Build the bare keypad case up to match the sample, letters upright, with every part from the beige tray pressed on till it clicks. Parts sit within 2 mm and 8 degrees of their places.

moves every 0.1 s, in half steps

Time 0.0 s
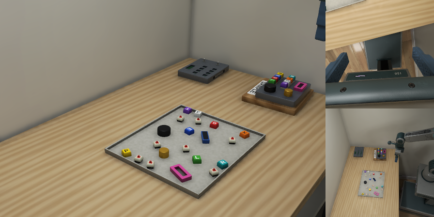C527 R583555442500600500574500567110e641470381

hold
B505500504
B517500514
B534501527
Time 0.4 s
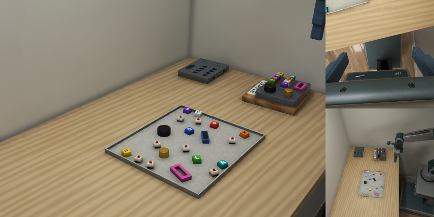C527 R579554443500600501573500569110e639470383

B547502538
B554502543
R499500498 B553502542
B546502536
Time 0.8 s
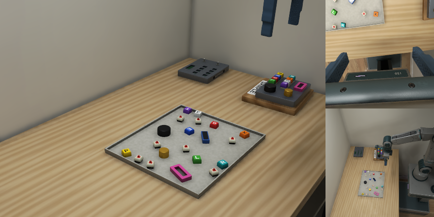C527 R554555449500600500564500577110e622470396

B533501525
B515500510
R504498499
hold
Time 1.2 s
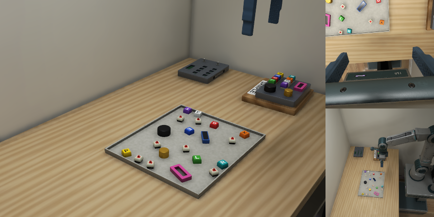C527 R548555450500600500561500579110e615470400

hold
hold
hold
hold
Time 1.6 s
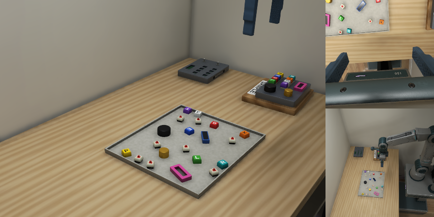C527 R548555450500600500562500579110e615470400

hold
R513500520500508500500
R530502542500518500500
R545506566500526500500
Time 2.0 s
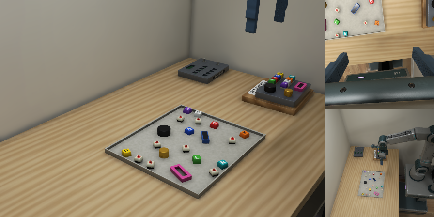C527 R552555456500600500568500573110e615470401

R554508579500532500500
R558512584500536500500
R560518585500536500500
R560524585500536500500
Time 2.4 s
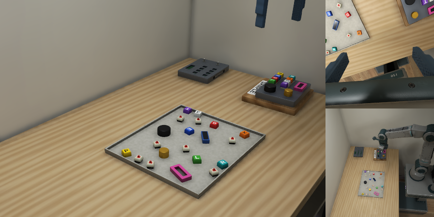C527 R564558473500600500584500554110e613470406

R558530584500536500500
R556536583502536499500
R554542579502534499500
R553550573500534500500
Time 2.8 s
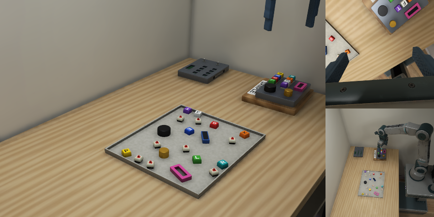C527 R575566490500600500595500531110e608472415

R549558571500536500500
R541568559502534499500
R532572546502532499500
R520566527502526499500
